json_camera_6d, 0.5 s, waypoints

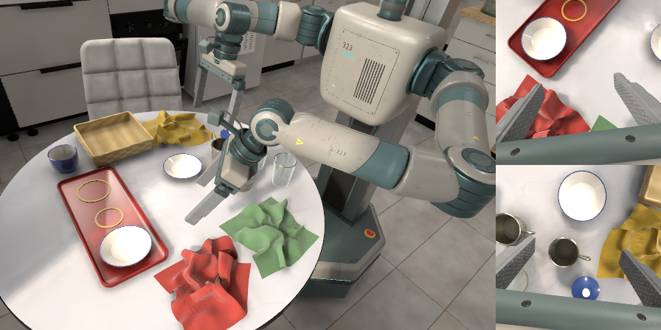R -100 -144 960, -25 82 52, -69 -52 50, 128. L -109 74 747, -59 58 55, 9 -64 77, 106. Camera 1409, 11 -76 -64
{"right": {"position": [-0.100, -0.144, 0.960], "rotation": [-0.684, 0.231, -0.692, -0.687, -0.524, 0.504], "gripper": 0.128}, "left": {"position": [-0.109, 0.074, 0.747], "rotation": [-0.799, -0.503, -0.329, 0.086, -0.637, 0.766], "gripper": 0.106}}

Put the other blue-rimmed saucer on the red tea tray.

{"right": {"position": [-0.155, -0.081, 0.950], "rotation": [-0.639, 0.105, -0.762, -0.685, -0.528, 0.501], "gripper": 0.128}, "left": {"position": [0.017, 0.015, 0.845], "rotation": [-0.656, -0.755, -0.005, 0.560, -0.490, 0.668], "gripper": 0.098}}
